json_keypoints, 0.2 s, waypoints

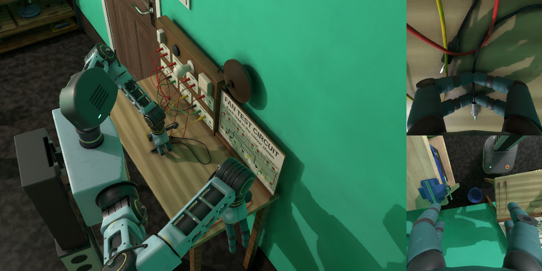R 315 -355 436, 0 0 -100, 0 100 0, 112, tips 19 -66 131, 19 66 131, -19 66 131, -19 -66 131. L 327 276 -7, 8 1 -100, 10 -100 0, 0, tips 19 5 111, 19 -7 110, -19 -9 107, -19 9 107. Base. Camera 52 -763 1382, 26 58 -77, 92 -39 2
{"right": {"points": [315.5, -355.2, 556.1, 315.3, -420.9, 436.0, 315.3, -289.2, 436.2], "thumb": [18.6, -65.9, 131.2], "index": [18.6, 65.7, 131.2], "middle": [-18.6, 65.7, 131.2], "ring": [-18.6, -65.7, 131.2]}, "left": {"points": [317.0, 274.8, 112.2, 328.1, 265.7, -7.3, 326.2, 285.7, -7.3], "thumb": [18.6, 4.5, 110.5], "index": [18.6, -7.2, 110.4], "middle": [-18.6, -9.2, 107.3], "ring": [-18.6, 9.1, 107.4]}, "base": [0.0, 0.0, 0.000]}

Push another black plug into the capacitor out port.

{"right": {"points": [315.4, -355.0, 556.2, 315.1, -420.5, 436.0, 315.1, -288.9, 436.4]}, "left": {"points": [315.4, 276.5, 121.3, 326.7, 266.8, 1.8, 324.9, 287.3, 1.8], "thumb": [18.6, -0.5, 106.4], "index": [18.6, -0.3, 105.3], "middle": [-18.6, -6.7, 106.1], "ring": [-18.6, 6.6, 106.1]}}
